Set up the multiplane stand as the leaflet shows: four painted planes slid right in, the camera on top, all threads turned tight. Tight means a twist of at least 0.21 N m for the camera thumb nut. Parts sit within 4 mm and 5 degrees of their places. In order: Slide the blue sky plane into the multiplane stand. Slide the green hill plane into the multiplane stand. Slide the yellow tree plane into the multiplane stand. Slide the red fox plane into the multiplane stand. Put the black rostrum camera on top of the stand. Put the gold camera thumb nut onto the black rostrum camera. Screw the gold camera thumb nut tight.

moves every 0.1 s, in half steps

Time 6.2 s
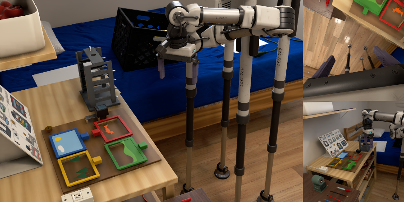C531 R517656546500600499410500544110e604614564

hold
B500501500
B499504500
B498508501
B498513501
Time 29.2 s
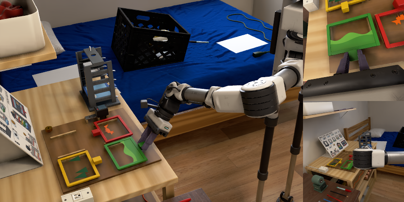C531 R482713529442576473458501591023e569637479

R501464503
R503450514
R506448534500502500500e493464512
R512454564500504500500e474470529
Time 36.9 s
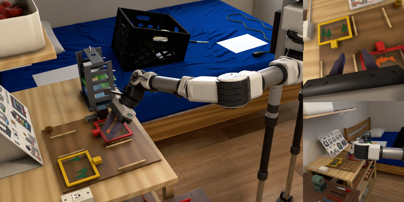C531 R450701532440575473459500591048e554638493

R474510394499498504500
R479508404
R485508428
R488504453499500502500
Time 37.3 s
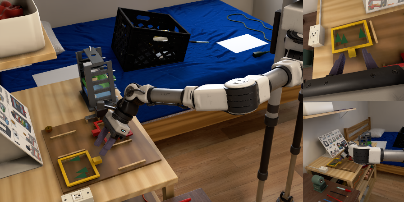C531 R446702514439574472458500591048e559639488

R493502478
hold
hold
hold
R496512499
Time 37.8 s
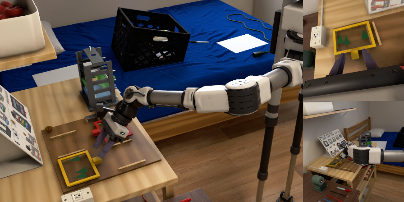C531 R445702512438574472458500591048e559640487

R494524498499500502500
R493534497
R493534497499500502500
R493530497
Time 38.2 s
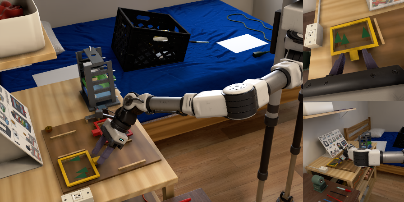C531 R443709511438573471458500591048e558644488

R494524498499500502500
R496514499
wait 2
R500500500500500500460
R500500500500500500460
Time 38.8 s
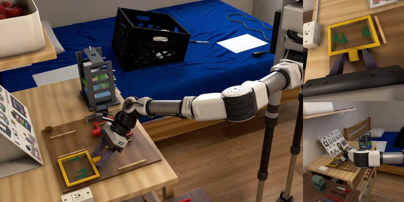C531 R443712511437572471458500591048e558646488

R500500500500500500460
hold
R500500500500500500467
hold
